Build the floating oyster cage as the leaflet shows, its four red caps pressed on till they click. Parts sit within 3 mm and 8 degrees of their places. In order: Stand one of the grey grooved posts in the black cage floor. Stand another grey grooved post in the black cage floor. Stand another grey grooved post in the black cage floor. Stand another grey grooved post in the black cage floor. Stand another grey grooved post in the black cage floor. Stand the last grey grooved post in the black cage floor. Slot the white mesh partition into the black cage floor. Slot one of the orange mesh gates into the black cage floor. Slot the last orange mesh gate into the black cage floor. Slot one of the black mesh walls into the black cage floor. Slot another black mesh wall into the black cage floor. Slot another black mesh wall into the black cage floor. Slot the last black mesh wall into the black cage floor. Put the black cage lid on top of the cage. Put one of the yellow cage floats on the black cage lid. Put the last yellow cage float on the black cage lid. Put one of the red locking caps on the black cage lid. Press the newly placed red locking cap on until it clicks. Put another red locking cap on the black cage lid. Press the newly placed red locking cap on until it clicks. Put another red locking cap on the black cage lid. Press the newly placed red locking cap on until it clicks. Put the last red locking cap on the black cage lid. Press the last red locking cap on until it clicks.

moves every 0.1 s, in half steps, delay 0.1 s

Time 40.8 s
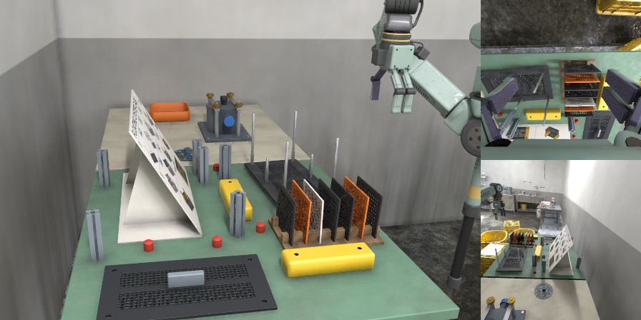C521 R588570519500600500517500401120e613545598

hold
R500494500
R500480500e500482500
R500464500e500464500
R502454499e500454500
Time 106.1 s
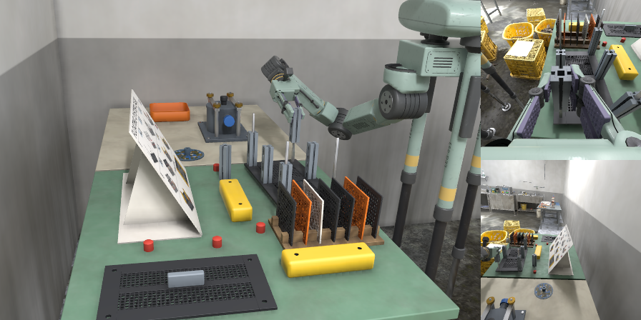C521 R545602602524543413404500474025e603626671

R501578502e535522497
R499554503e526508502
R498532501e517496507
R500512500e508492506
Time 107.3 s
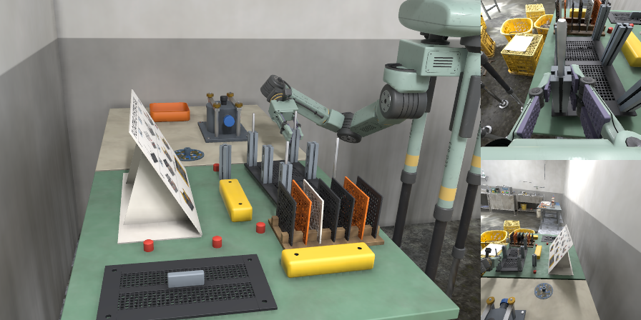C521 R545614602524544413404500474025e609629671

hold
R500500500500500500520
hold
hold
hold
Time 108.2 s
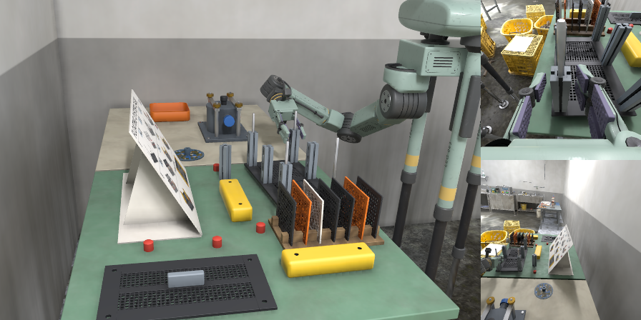C521 R545614602524543413404500474045e609629671

R500456500
R500432500
R500414500
R500402500
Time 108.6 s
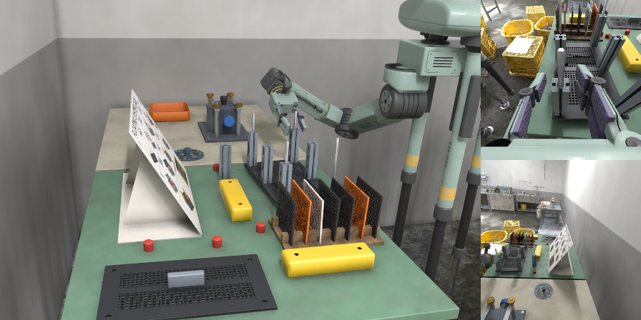C521 R545604602524544413404500474045e605621674

R495412497503498501500e466432519
R482434491509494503500
R469460481516490505500
R458474474523484507500
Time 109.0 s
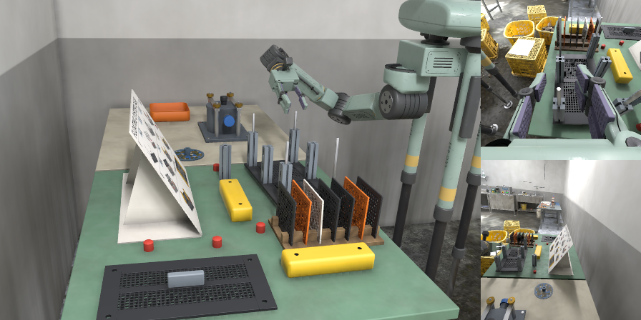C521 R542587601526549417404500471045e595606677

R451484472526482510500
R446486469529480512500e420414473
R448490470530482514500
R448492470528482516500
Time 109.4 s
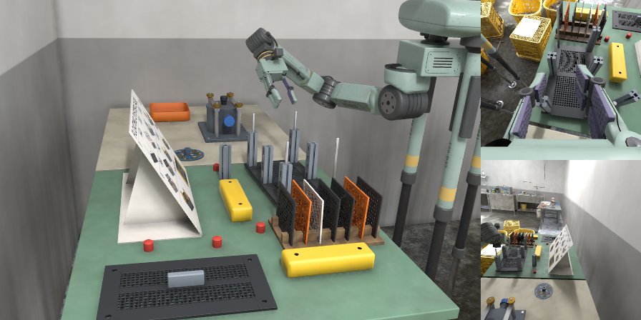C521 R532584595532566432409501458045e579589672

R446496471528482516500e461380471
R446500471528482516500e472364467
R449502472527482519500e469392457
R448504470525482519500e464416448
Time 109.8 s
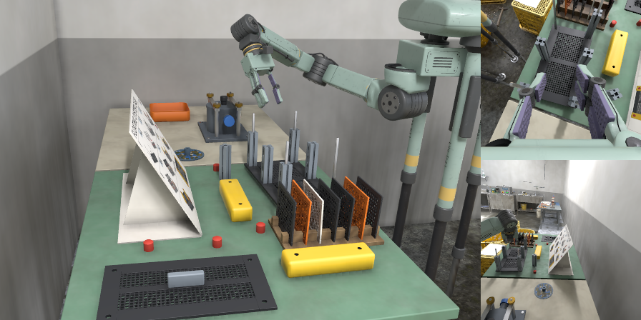C521 R521583589532581452416501446045e570566663

R445506472525482519500e468426445
R447508473524482522500e465446444
R445508472524480524500e462460441
R445510472524480524500
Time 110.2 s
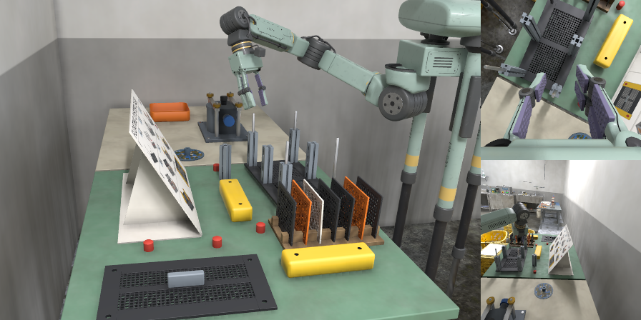C521 R510584583525592471424500435045e562554651

R446512471523482524500
R446514471523482524500
R452526476519484521500
R460546479514486518500
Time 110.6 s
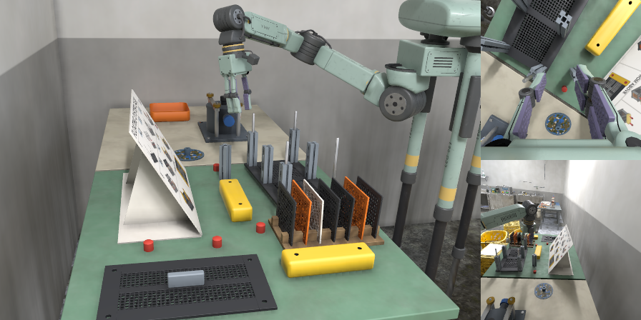C521 R498586577512599490434501425045e555550640

R468568485509490516500
R472586486509490514500
R477582488508492512500
R484562490505494509500
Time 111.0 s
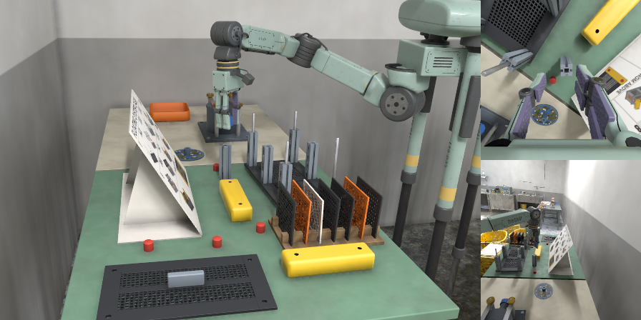C521 R492601574503600499440501420045e552555638

R492532496
R497514499
hold
R500500500
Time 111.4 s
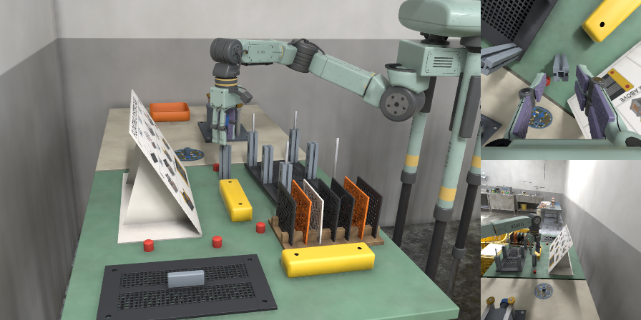C521 R490608573500600500442500419045e551557638

hold
R500506500
R500516500
R500530500
R500544500
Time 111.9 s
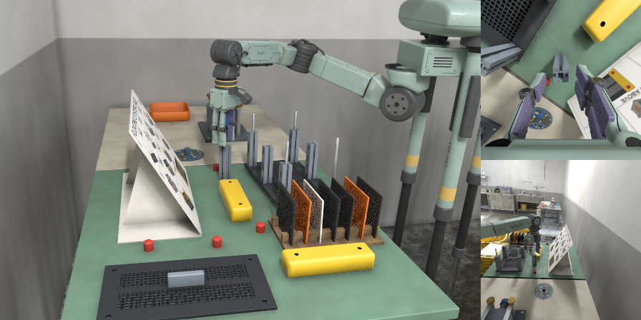C521 R490610573500600500442500419045e551558639

R500546500501500502500
R500536500
R502520499
R500508500
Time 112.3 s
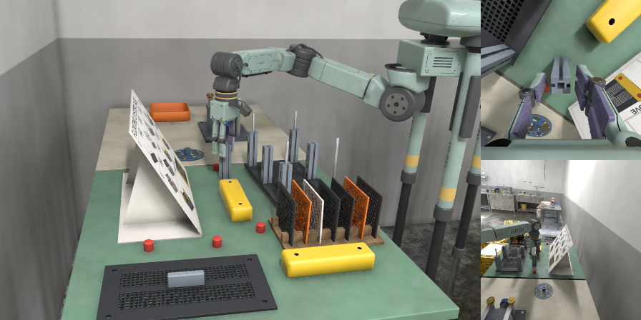C521 R490618573499600500442500419045e550562640

R500502500
hold
R500500500500500500470
hold
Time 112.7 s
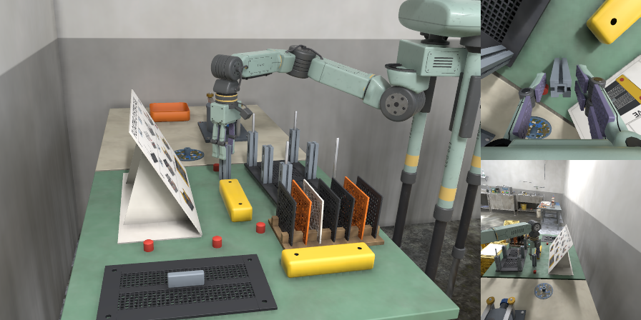C521 R490619573499600500442500419045e550562640

hold
hold
hold
hold
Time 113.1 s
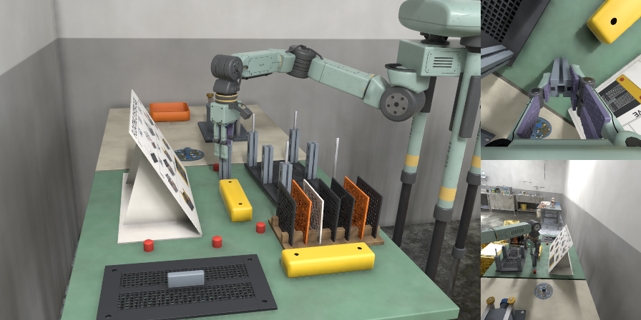C521 R490619573499600500442500419026e550562640

hold
hold
R502490499
R502476499
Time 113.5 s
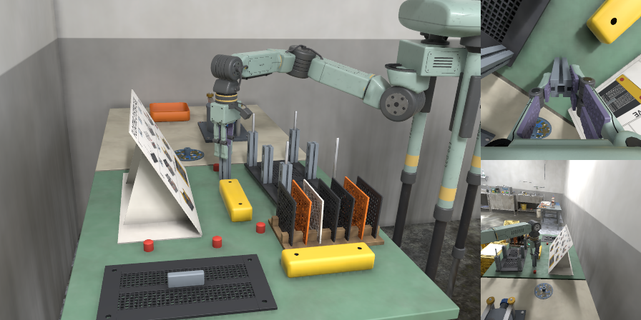C521 R490618573499600500442500419025e550562640

R509450495500502500500
R522424489499506498500
R532404483502508499500
R536398480502510499500
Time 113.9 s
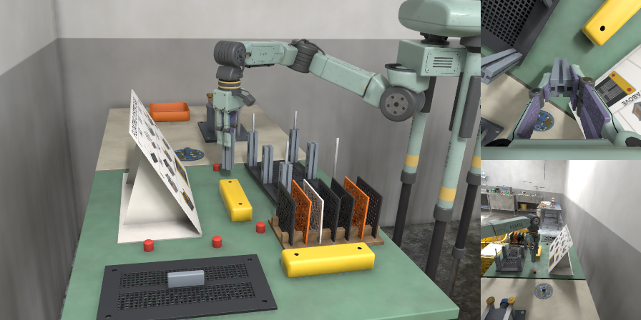C521 R494604571499600501439500421025e552554639

R537400479500510500500
R536408482499510498500
R544424480499512498500e519452488
R559444468499516498500e518460492
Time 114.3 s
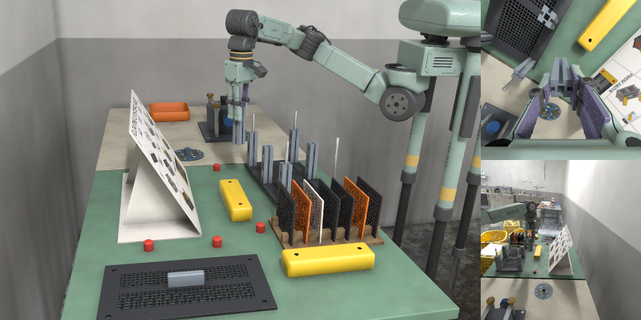C521 R502584566499600500433500426025e556544636

R575456459500518500500e507484496
R586458455500522500500e504488494
R588460455499524498500e508480491
R592460451499524498500e501484483
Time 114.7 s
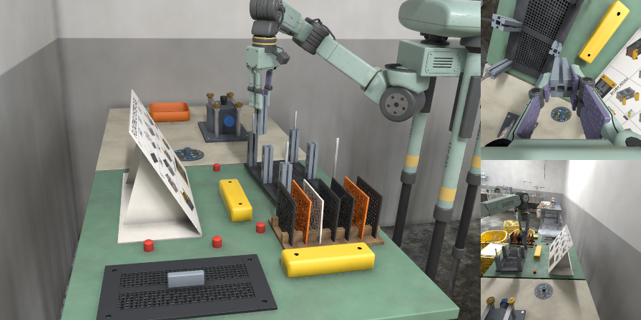C521 R519575557499600501422500437025e558539635

R593458451499524498500e501480479
R592460451499524498500e498482473
R590460454499524498500e495484470
R592460451499524498500e490486461
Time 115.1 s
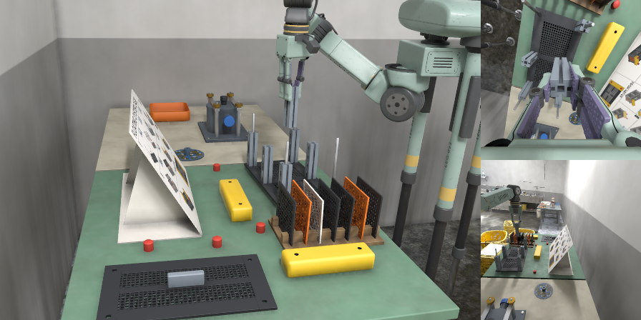C521 R539566547499600500412500452025e558535630

R592468451499524498500e488490458
R595484450499526498500e482498451
R588504455502524499500e486496458
R571524465500518500500e480508464
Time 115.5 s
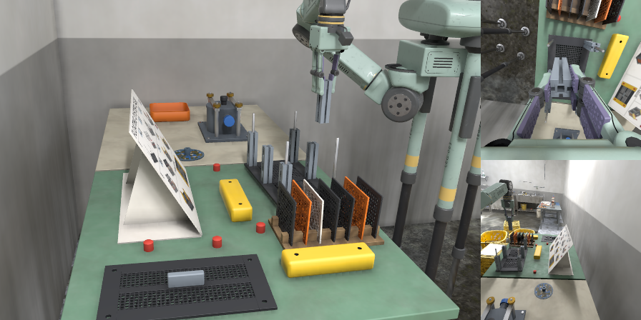C521 R558563537499600501405500468025e555533621

R543532478499512498500e476522476
R518530490e480524490
R503520497
hold
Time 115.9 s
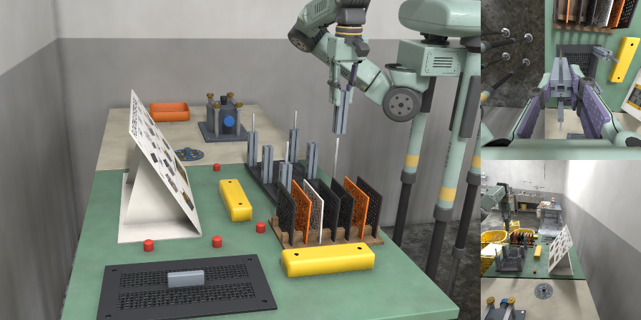C521 R564569534500600501404501473025e552537618

hold
hold
R498506501
R496512501
R499514503
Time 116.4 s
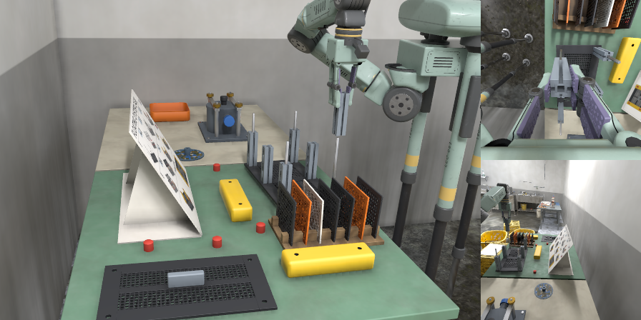C521 R564570534500600501404500473025e551538618

R501516502
R500520500
R499530498
R500552500
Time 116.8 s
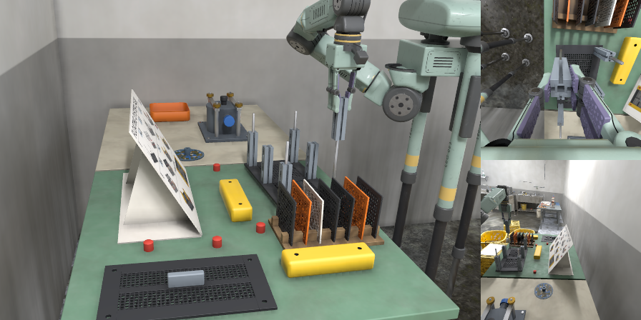C521 R564573534500600501404500473025e550539619

R500574500
R500586500501500502500
R500588500
R500588500
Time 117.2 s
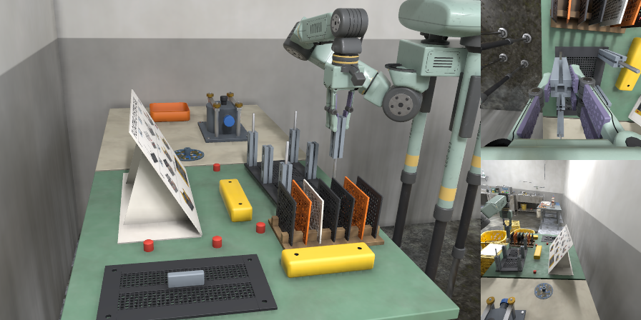C521 R564589534499600501404500473025e548546621

R500588500
R500586500498500501500
R500576500
R500554500
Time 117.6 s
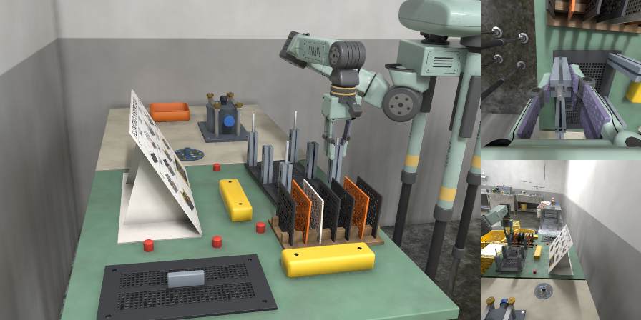C521 R564608534499600501404499473025e545553622

R500532500
R500512500
R500502500
R500500500
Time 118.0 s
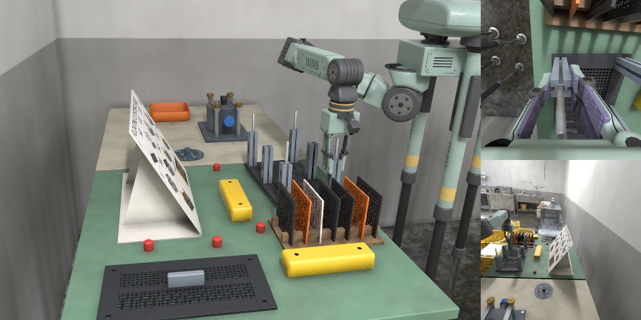C521 R564614534499600500404499473025e544554622

hold
R500500500500500500520
hold
hold
hold
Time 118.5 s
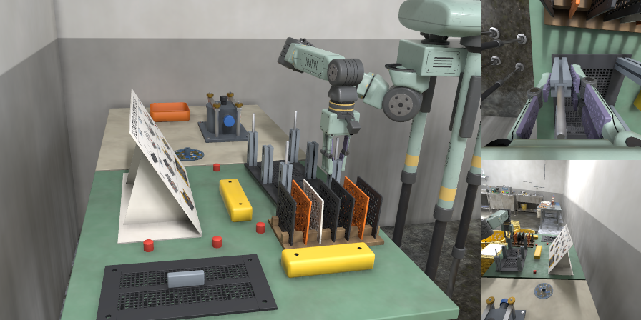C521 R564614534499600500404499473036e544554622

hold
hold
R500498500
R500486500
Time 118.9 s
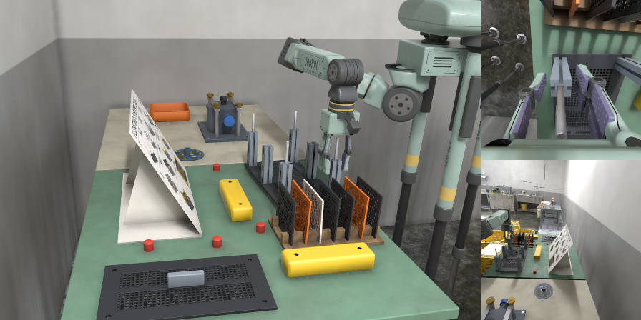C521 R564614534499600500404499473045e544554622

R500468500500500500475
R500438500
R500414500
R500400500
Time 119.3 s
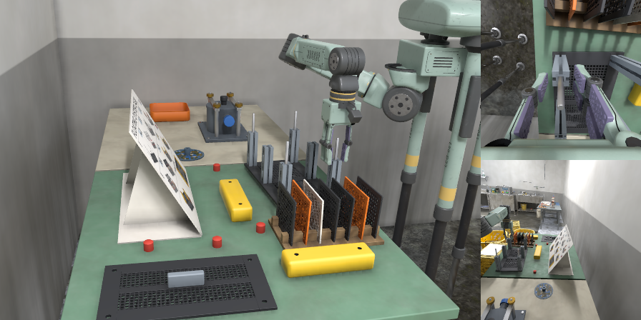C521 R564602534499600500404499473032e546549622

R499404496
R491422480502502499500
R483446459
R471474430500504500500
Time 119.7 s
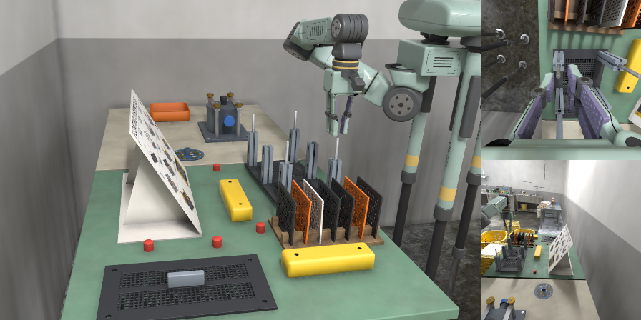C521 R562585530499600501403499474020e548542617

R460494410
R458522404500504500500
R459544406498504501500
R460558410498504501500
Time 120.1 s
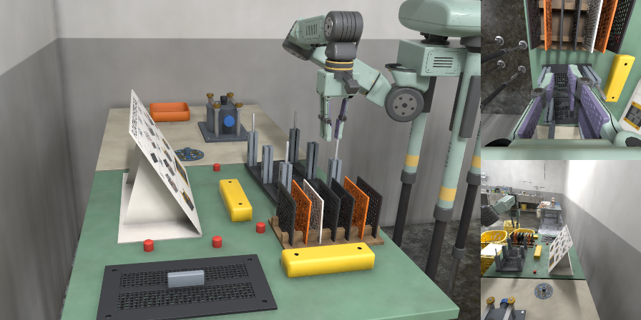C521 R554588511500600501403500477020e545542599

R461562412498504501500
R461564412
R465558419499504503500
R475548441
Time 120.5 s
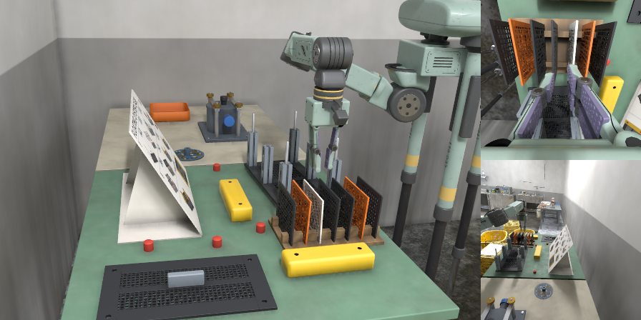C521 R546600493500600501402500479020e543548582

R484538463
R491520486
hold
R500502500498500501500
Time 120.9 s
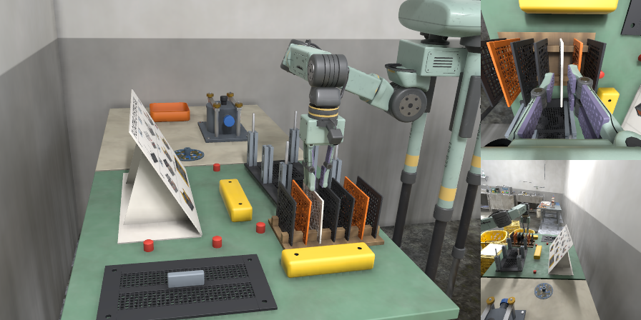C521 R544605488500600501402500480020e543551578

hold
R500502500
R500508500
R502520499498500501500
